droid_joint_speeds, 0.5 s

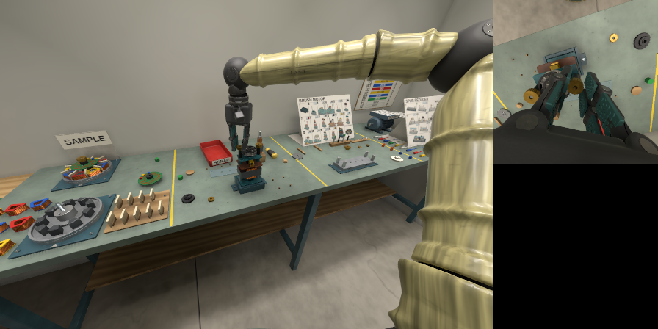R joints 140 37 56 104 127 83 82, 675 -147 206, 0 0 -100, 48 88 0, 23. Torso joints 428. Base. Head -15 33. Camera 136 -24 477, 81 -22 -54, -27 -96 0

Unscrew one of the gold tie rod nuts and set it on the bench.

[-0.23, 0.09, 0.32, -0.01, -0.16, 0.19, -1.94, 1.00, 0.000, 0.000, 0.000, 0.000, 0.00, 0.00]
